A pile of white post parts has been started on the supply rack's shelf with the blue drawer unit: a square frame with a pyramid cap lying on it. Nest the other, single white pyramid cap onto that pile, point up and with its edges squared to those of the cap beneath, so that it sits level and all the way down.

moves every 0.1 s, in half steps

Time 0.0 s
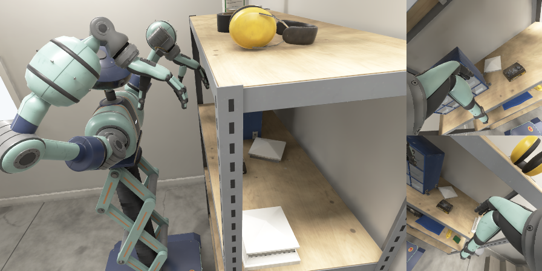C531 R465565406501600500600499510096t515488623i521606624m504606625r487607622e385566361 L480585486500600501400500490096t515512623i521394624m504394625r487393622e438551564

R496500500 L496500500
Rt500499499i500502499
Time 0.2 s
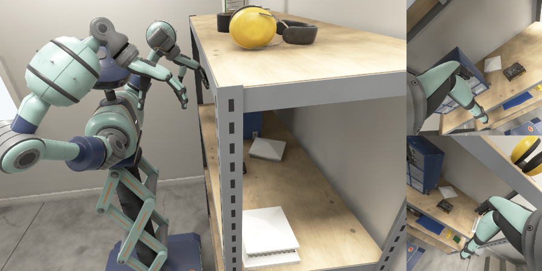C531 R465565406501600500600499510096t515488623i521606624m504606625r487607622e385566361 L480585486500600501400500490096t515512623i521394624m504394625r487393622e438551564

Rt500492497i500509496m500505498r500503499
Rt499485492i500518489m500512493r500509495
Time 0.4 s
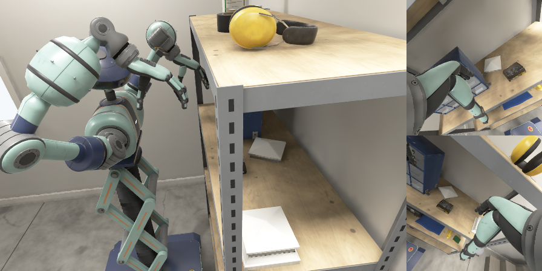C531 R465565406501600500600499510096t515484621i521609623m504609624r487608621e385566361 L480585486500600501400500490096t515512623i521394624m504394625r487393622e438551564

Rt501480487i500521486m500520486r500516490 L497498499
Rt501484487i500515488m500515488r500517488
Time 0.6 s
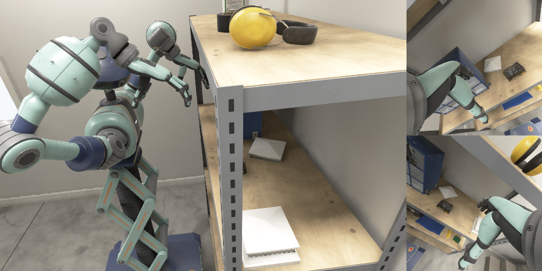C531 R465565406501600500600499510096t515472614i521624613m504622615r487619615e385566361 L480585486500600501400500490096t515512623i521394624m504394625r487393622e438551564

Rt499491492i500509492m500510492r500511491
Rt499495495i500504495m500506495r500507494
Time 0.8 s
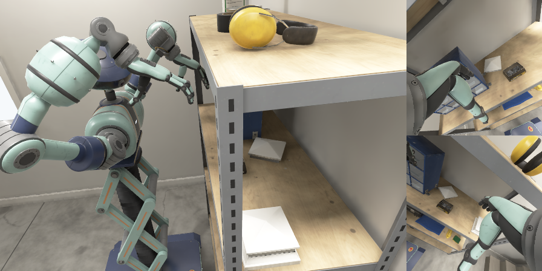C531 R465565406501600500600499510096t515465608i521629609m504627611r487626609e385566361 L480585486500600501400500490096t515512623i521394624m504394625r487393622e438551564

Rt500498498r500505495
Ri500501499
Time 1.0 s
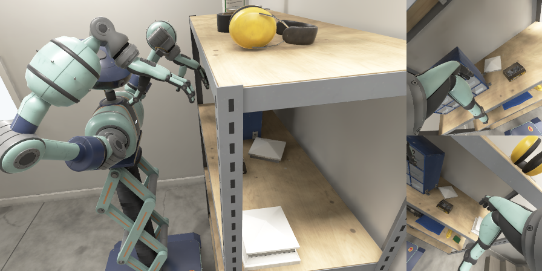C531 R465565406501600500600499510096t515464607i521629607m504630609r487629606e385566361 L480585486500600501400500490096t515512623i521394624m504394625r487393622e438551564

R496506498503502498500
R496518493511506495500t500500499
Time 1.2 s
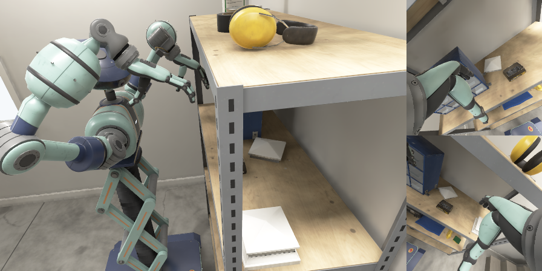C531 R465567406501600502600498509096t515463607i521630607m504630608r487630604e385567360 L480585486500600501400500490096t515512623i521394624m504394625r487393622e438551564

R495534489520510495500
R497546483528512492500
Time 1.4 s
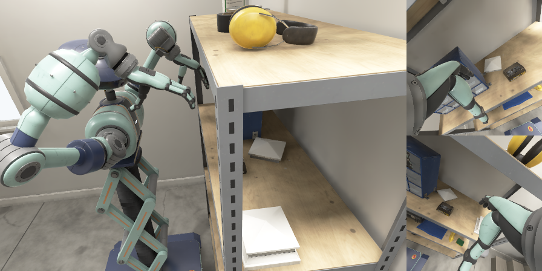C531 R465571405504599510600496504096t515463606i521630607m504630608r487630604e385572357 L480585486500600500400500490096t515512623i521394624m504394625r487393622e438551564

R498554482530512491500
R502556485528510492500
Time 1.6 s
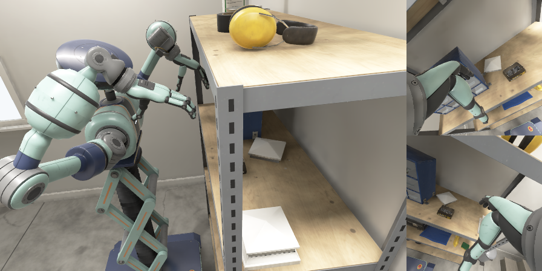C531 R465577403508597521600492499096t515463606i521630607m504630608r487630604e387583351 L480585486500600501400500490096t515512623i521394624m504394625r487393622e438551564

R504550491525508494500
R504540495520506495500
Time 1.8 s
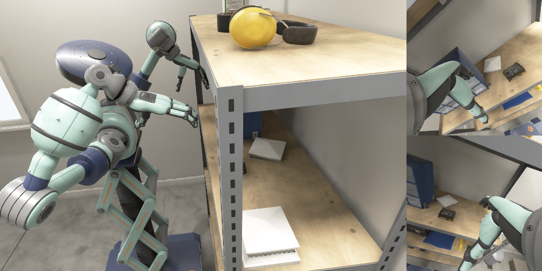C531 R466582403511595530599490496096t515463606i521630607m504630608r487630604e391593346 L480585486500600501400500490096t515512623i521394624m504394625r487393622e438551564

R502534496514504496500e543556483
R500526496509504499500e534536491
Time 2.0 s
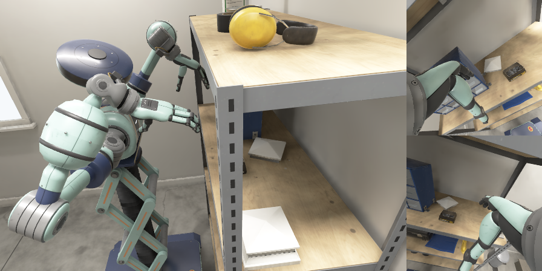C531 R468585403513593535599489494096t515463606i521630607m504630608r487630604e396602344 L480585486500600501400500490096t515512623i521394624m504394625r487393622e438551564

R499520494506502499500e524520497
R499518494506502499500e518522496
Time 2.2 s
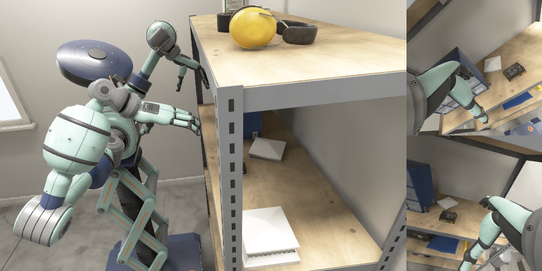C531 R468587403513592537599489493096t515463606i521630607m504630608r487630604e398605343 L480585486500600501400500490096t515512623i521394624m504394625r487393622e438551564

R500518496506502499500e515516498
R502518499506502499500e515514498
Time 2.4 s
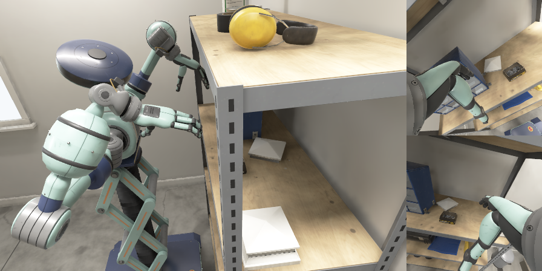C531 R469588403514591539599489491096t515463606i521630607m504630608r487630604e396607343 L480585486500600501400500490096t515512623i521394624m504394625r487393622e438551564

R508524502506500499500e506508499
R515534502510500496500e488506500
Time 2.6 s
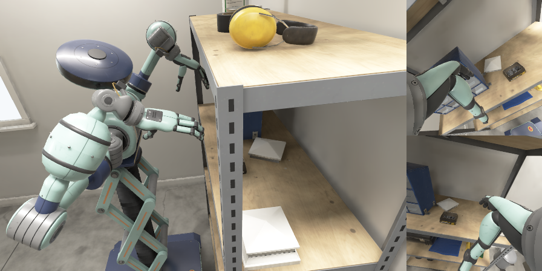C531 R471591403514590542599488491096t515463606i521630607m504630608r487630604e393607343 L480585486500600501400500490096t515512623i521394624m504394625r487393622e438551564

R525544506514502496500
R534552510515504498500
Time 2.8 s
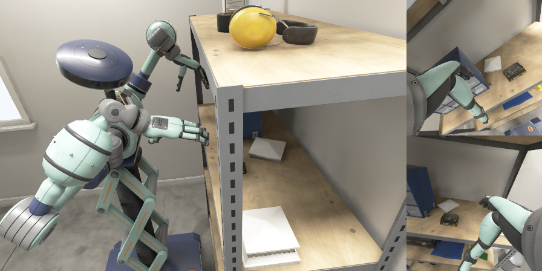C531 R474596404516587546599488489096t515463606i521630607m504630608r487630604e387608344 L480585486500600501400500490096t515512623i521394624m504394625r487393622e438551564

R550558521514504501500
R565562533514504503500
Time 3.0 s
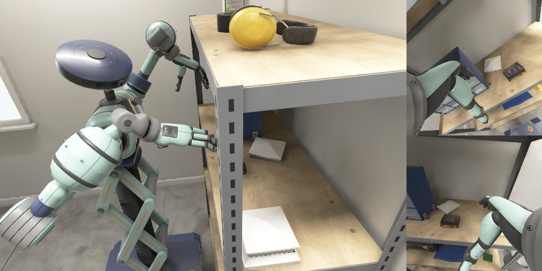C531 R481603407516585551599489488096t515464606i521630607m504630608r487630604e387608344 L480585486500600501400500490096t515512623i521394624m504394625r487393622e438551564

R573560542509504504500
R576554548505504504500
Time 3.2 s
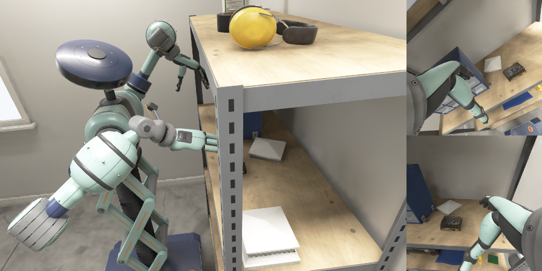C531 R489609412515583553599491486096t515464606i521630607m504630608r487630604e394608343 L480585486500600501400500490096t515512623i521394624m504394625r487393622e438551564

R571544551502504503500
R566536551501506502500
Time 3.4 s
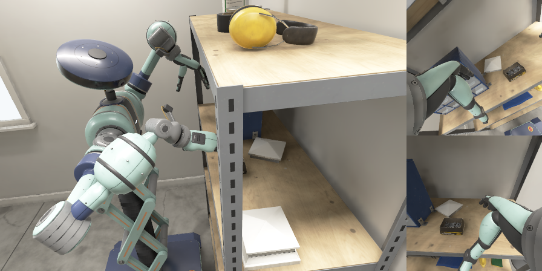C531 R498614418514583554599493484096t515464606i521630607m504630608r487630604e406611343 L481585486500600501400500490096t515512623i521394624m504394625r487393622e438551564

R562530551499506503500
R560526552498506504500
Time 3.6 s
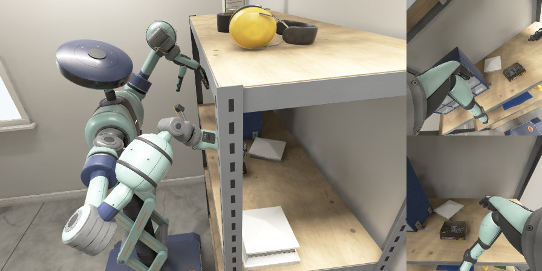C531 R505617424514584553598495482096t515464606i521630607m504630608r487630604e420616345 L480585486500600501400500490096t515512623i521394624m504394625r487393622e438551564

R561526554497506502500
R563524558495506503500
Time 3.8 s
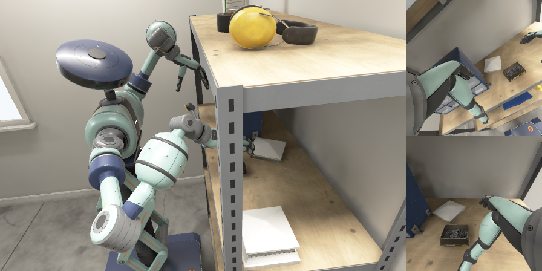C531 R512620430514584552598496480096t515464606i521630607m504630608r487630604e432621349 L480585486500600501400500490096t515512623i521394624m504394625r487393622e438551564

R566524563495508503500e624530569
R569524568495510503500 L496498500
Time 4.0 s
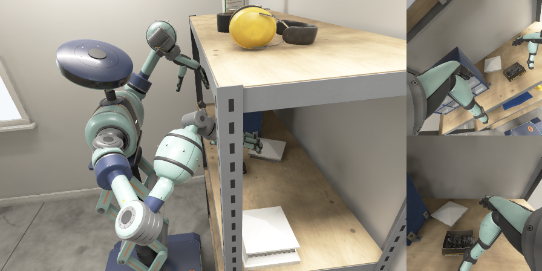C531 R520623436514586550597497477096t515464606i521630607m504630608r487630604e444624355 L480585486500600501400500490096t515512623i521394624m504394625r487393622e438551564

R569524571495510503500
R571524574493510504500
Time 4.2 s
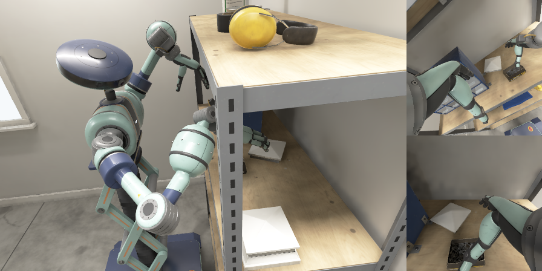C531 R528626444514587547596499473096t515464606i521630607m504630608r487630604e455625363 L480585486500600501400500490096t515512623i521394624m504394625r487393622e438551564

R572524576492510502500
R571524578492512502500
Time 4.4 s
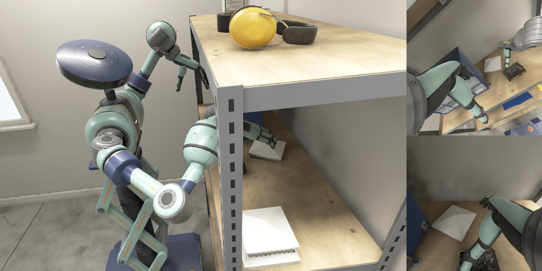C531 R536629452514589544595500470096t515464606i521630607m504630608r487630604e465626372 L480585486500600501400500490096t515512623i521394624m504394625r487393622e438551564

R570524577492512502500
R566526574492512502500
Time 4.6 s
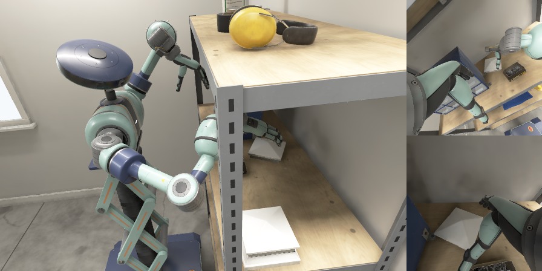C531 R544632461515590541594500465096t515464606i521630607m504630608r487630604e472626382 L480585486500600501400500490096t515512623i521394624m504394625r487393622e438551564

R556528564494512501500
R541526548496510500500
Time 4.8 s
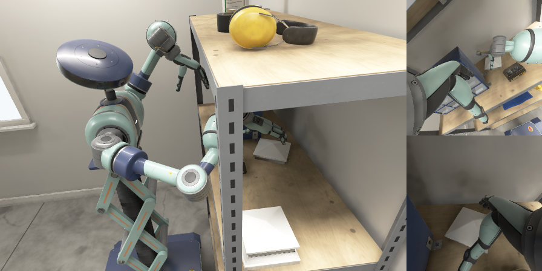C531 R550635467516591538592500461096t515464606i521630607m504630608r487630604e477625392 L480585487500600501400500490096t515512623i521394624m504394625r487393622e438551564

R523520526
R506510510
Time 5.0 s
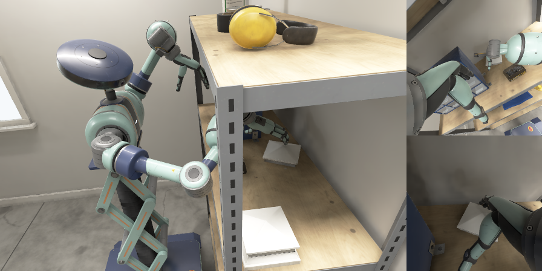C531 R552637470516592537592500460096t515464606i521630607m504630608r487630604e479626396 L480585487500600501400500490096t515512623i521394624m504394625r487393622e438551564

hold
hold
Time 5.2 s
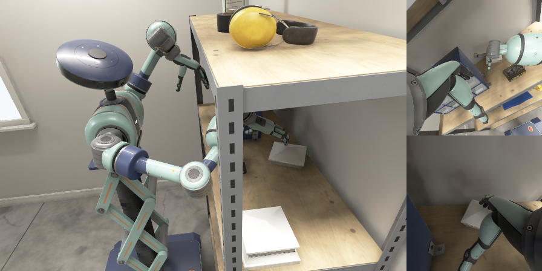C531 R553637469516591537592500460096t515464606i521630607m504630608r487630604e479626396 L480585486500600501400500490096t515512623i521394624m504394625r487393622e438551564

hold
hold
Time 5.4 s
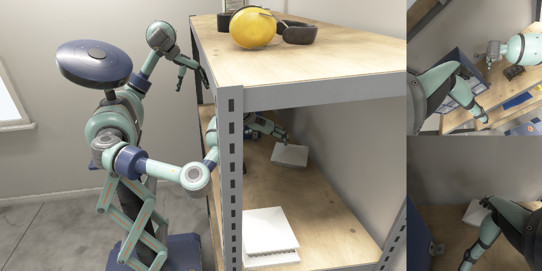C531 R553637470516591537592500460096t515464606i521630607m504630608r487630604e479626396 L480585486500600501400500490096t515512623i521394624m504394625r487393622e438551564

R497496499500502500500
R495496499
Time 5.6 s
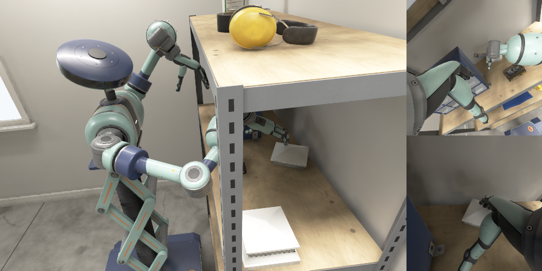C531 R553637469517591537591500459096t515464606i521630607m504630608r487630604e479626396 L480585486500600501400500490096t515512623i521394624m504394625r487393622e438551564

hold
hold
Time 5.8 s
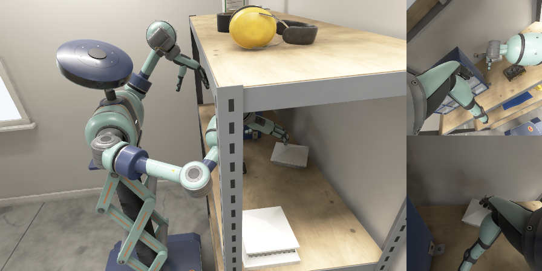C531 R552637469517591537591500459096t515464606i521630607m504630608r487630604e479626396 L480585486500600501400500490096t515512623i521394624m504394625r487393622e438551564

hold
R499496498
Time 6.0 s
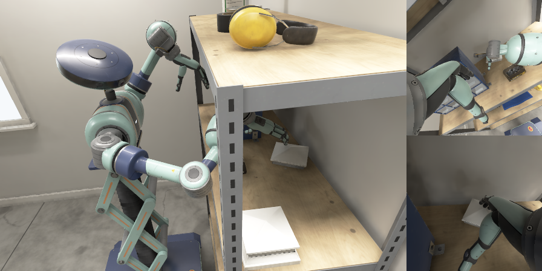C531 R552637469517591537591500459096t515464606i521630607m504630608r487630604e479626396 L480585486500600501400500490096t515512623i521394624m504394625r487393622e438551564

R509492492
R524488485500498500500
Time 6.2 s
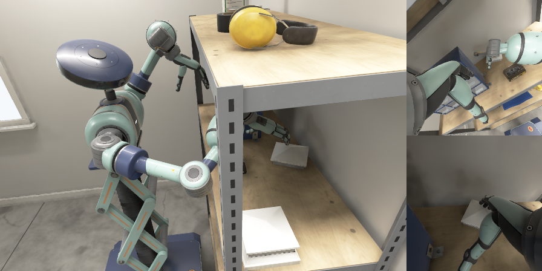C531 R554636468516591537591500460096t515464606i521630607m504630608r487630604e479625396 L480585486500600501400500490096t515512623i521394624m504394625r487393622e438551564

R543490474
R556494466
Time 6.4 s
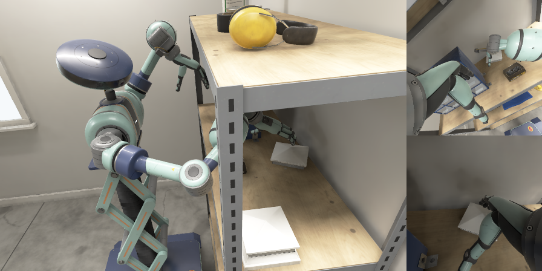C531 R560636465516592537592500460096t515464606i521630607m504630608r487630604e479624396 L480585486500600501400500490096t515512623i521394624m504394625r487393622e438551564

R558500465502498499500
R551504469
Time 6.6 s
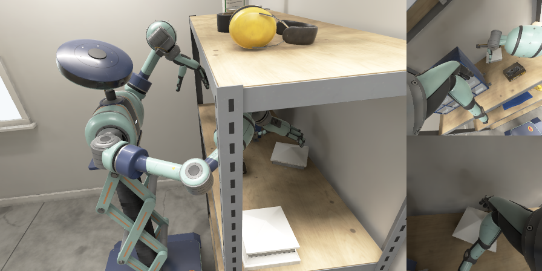C531 R566636462515591538592500461096t515464606i521630607m504630608r487630604e480623397 L480585486500600501400500490096t515512623i521394624m504394625r487393622e438551564

R538508474
R523510484499500498500
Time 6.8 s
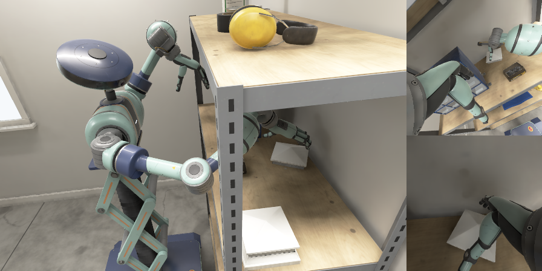C531 R571637459516591538592500461096t515464606i521630607m504630608r487630604e480623398 L480585486500600501400500490096t515512623i521394624m504394625r487393622e438551564

R509506492
hold
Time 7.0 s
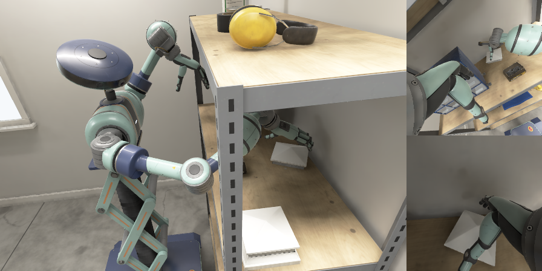C531 R572638458516591537592500461096t515464606i521630607m504630608r487630604e480623398 L480585486500600501400500490096t515512623i521394624m504394625r487393622e438551564

R496498500
hold
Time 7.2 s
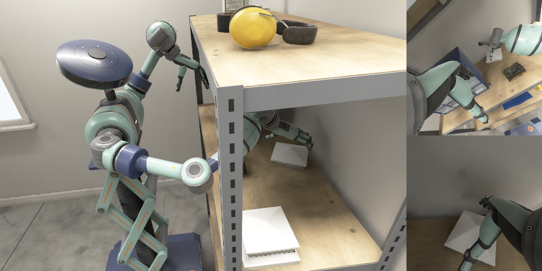C531 R572638458516591537592500461096t515464606i521630607m504630608r487630604e480623398 L480585486500600501400500490096t515512623i521394624m504394625r487393622e438551564

hold
hold
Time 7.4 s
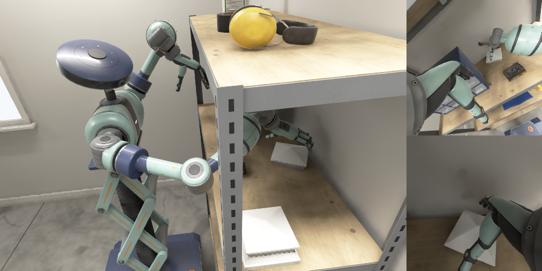C531 R572638458516591537592500461096t515464606i521630607m504630608r487630604e480624398 L480585486500600501400500490096t515512623i521394624m504394625r487393622e438551564

R506500499
R517508497
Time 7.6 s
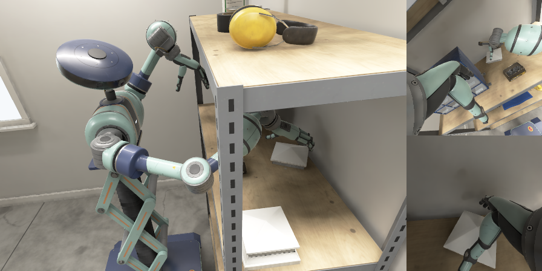C531 R573638458516591537592500461096t515464606i521630607m504630608r487630604e480623398 L480585486500600501400500490096t515512623i521394624m504394625r487393622e438551564

R512528497
R503548498
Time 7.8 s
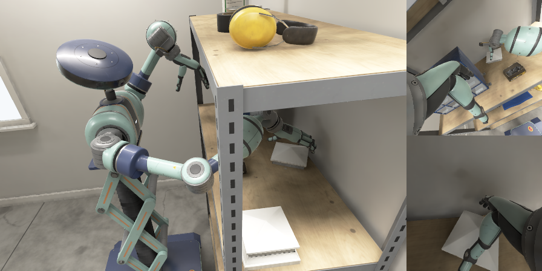C531 R575642458516591537592500461096t515464606i521630607m504630608r487630604e480624399 L480585486500600501400500490096t515512623i521394624m504394625r487393622e438551564

R497552499
R496544500
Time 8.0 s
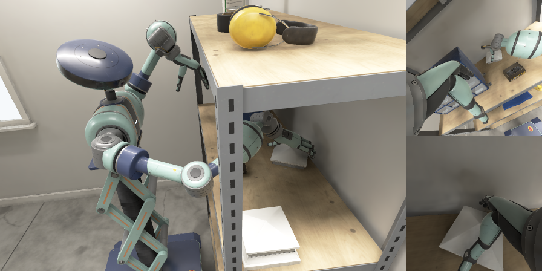C531 R575648458516591537592500461096t515464606i521630607m504630608r487630604e480627398 L480585486500600501400500490096t515512623i521394624m504394625r487393622e438551564

R496532500
R496522500
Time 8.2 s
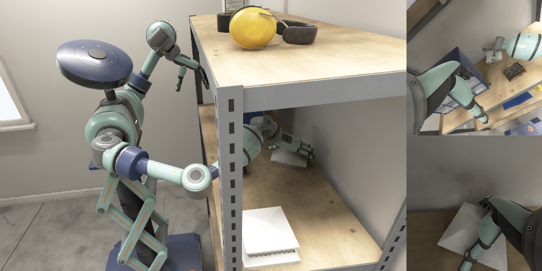C531 R575651458516591537592500461096t515464606i521630607m504630608r487630604e479629398 L480585486500600501400500490096t515512623i521394624m504394625r487393622e438551564

R496510500
R495502499
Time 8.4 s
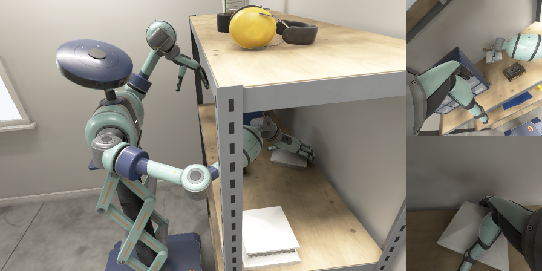C531 R575652458516591537592500461096t516463606i521630607m504630608r487630604e479630398 L480585486500600501400500490096t515512623i521394624m504394625r487393622e438551564

hold
hold
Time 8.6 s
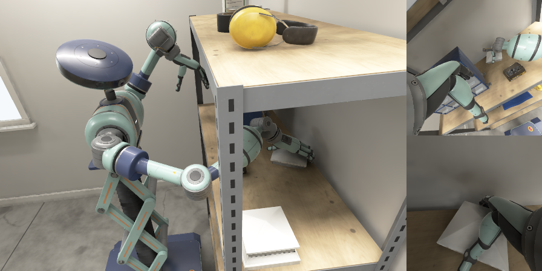C531 R575652458516591537592500461096t516463606i521630607m504630608r487630604e479630398 L480585486500600501400500490096t515512623i521394624m504394625r487393622e438551564

Rt499502502i500497502m500498501r500499502
Rt499505506i500494505m500495505r500495504
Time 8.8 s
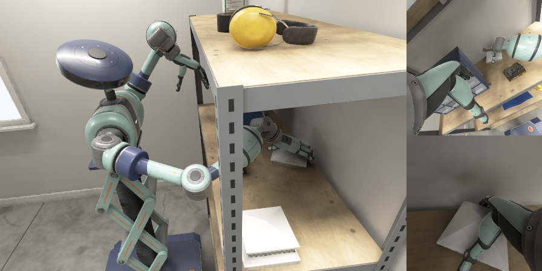C531 R575652458516591537592500461096t516464606i521628608m504629609r487630605e479630398 L480585486500600501400500490096t515512623i521394624m504394625r487393622e438551564

Rr500495504
Rt499505504i500495504m500495504r500495504
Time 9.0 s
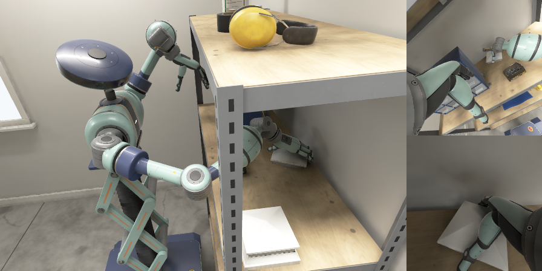C531 R575652458516591538592500461096t516467610i521625611m504626613r487626608e479630398 L480585486500600501400500490096t515512623i521394624m504394625r487393622e438551564

Rt499504503i500495504m500494504r500496504
Rt499504503i500499500m500494504r500501500
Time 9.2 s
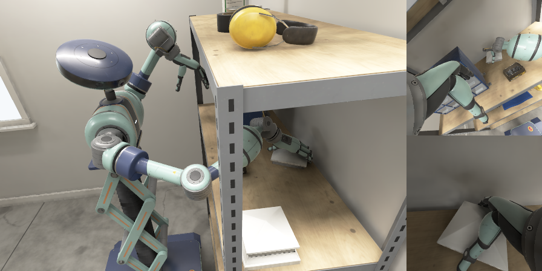C531 R575652458516591537592500461096t517467611i521623613m504622615r488625610e479630398 L480585486500600501400500490096t515512623i521394624m504394625r487393622e438551564

Rt498505503i500501499m500495504
Rt499500499m500495504
